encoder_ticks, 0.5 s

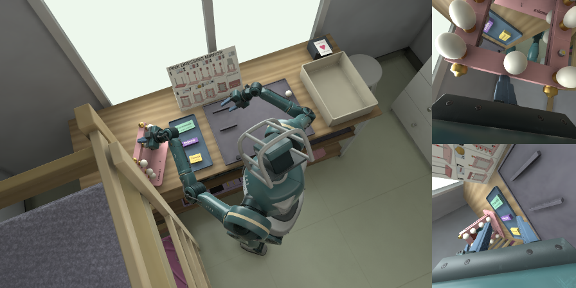R joints -18 46 27 116 76 -67 72, 419 -381 180, 63 40 -67, -67 -16 -73, 54. L joints 64 -10 -45 53 -14 -78 -117, 712 30 286, 81 29 -51, -35 94 -3, 0. Torso joints 422. Base. Camera -21 467 1800, 22 -35 -91, -90 -43 -6
1846,2569,2353,3369,2915,1285,2863,54,2776,1937,1539,2656,1889,1165,712,0,422,0,0,2048

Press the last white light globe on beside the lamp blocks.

1701,2525,2575,3297,3002,1171,2949,54,2773,1930,1546,2605,1913,1178,708,0,420,0,0,2048
